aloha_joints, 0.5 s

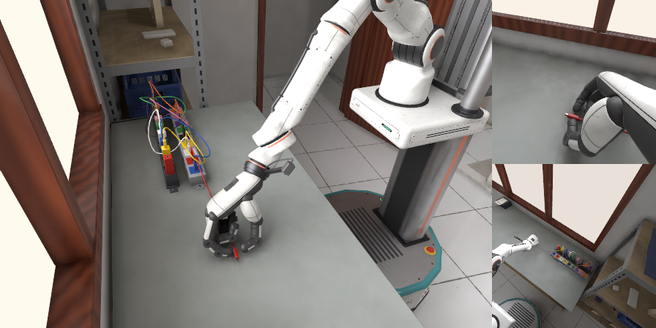R joints -20 52 90 -44 -11 84, 749 343 5, 2 47 -88, 100 -3 0, 7, tips 25 46 154, 25 88 157, 9 61 105, -14 57 94, -30 55 85. Torso joints 566. Base. Camera 882 821 651, -25 -76 -61, -95 31 0
[-0.357, 0.902, 1.571, -0.763, -0.197, 1.458, 0.05, 0.025, 0.046, 0.154, 0.025, 0.088, 0.157, 0.009, 0.061, 0.105, -0.014, 0.057, 0.094, -0.030, 0.055, 0.085, 0.566, 0.000, 0.000, 0.000]

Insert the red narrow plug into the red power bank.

[-0.357, 0.907, 1.566, -0.771, -0.196, 1.467, 0.05, 0.024, 0.046, 0.154, 0.025, 0.088, 0.157, 0.009, 0.061, 0.105, -0.014, 0.057, 0.094, -0.030, 0.055, 0.085, 0.566, 0.000, 0.000, 0.000]
